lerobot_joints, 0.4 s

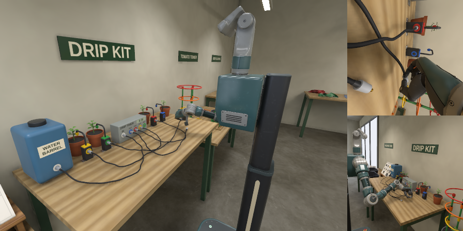R joints 4 39 -14 114 -11 -72 -3, 519 -367 52, 16 -75 -64, 98 22 -1, 3, tips 18 34 106, 18 59 108, 7 44 63, -10 41 56, -22 41 51. Torso joints 742. Base. Camera -80 774 513, 49 -82 -31, -86 -52 2
{"j1.pos": 3.9, "j2.pos": 39.0, "j3.pos": -13.8, "j4.pos": 114.1, "j5.pos": -11.0, "j6.pos": -72.4, "j7.pos": -2.7, "grip.pos": 3, "thumb_x.pos": 18.1, "thumb_y.pos": 34.1, "thumb_z.pos": 106.3, "index_x.pos": 18.1, "index_y.pos": 59.3, "index_z.pos": 108.2, "middle_x.pos": 6.7, "middle_y.pos": 43.9, "middle_z.pos": 62.6, "ring_x.pos": -9.8, "ring_y.pos": 41.3, "ring_z.pos": 56.3, "little_x.pos": -21.9, "little_y.pos": 41.3, "little_z.pos": 51.2, "t1.pos": 742.3, "forward.pos": 0.0, "left.pos": 0.0, "turn_left.pos": 0.0}

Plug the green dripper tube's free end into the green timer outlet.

{"j1.pos": 2.1, "j2.pos": 46.1, "j3.pos": -15.1, "j4.pos": 122.3, "j5.pos": -3.2, "j6.pos": -65.2, "j7.pos": -10.1, "grip.pos": 0, "thumb_x.pos": 18.0, "thumb_y.pos": 43.3, "thumb_z.pos": 101.3, "index_x.pos": 19.7, "index_y.pos": 49.4, "index_z.pos": 102.3, "middle_x.pos": 6.7, "middle_y.pos": 44.8, "middle_z.pos": 62.2, "ring_x.pos": -9.8, "ring_y.pos": 42.8, "ring_z.pos": 55.3, "little_x.pos": -21.6, "little_y.pos": 41.2, "little_z.pos": 51.0, "t1.pos": 742.3, "forward.pos": 0.0, "left.pos": 0.1, "turn_left.pos": 0.0}
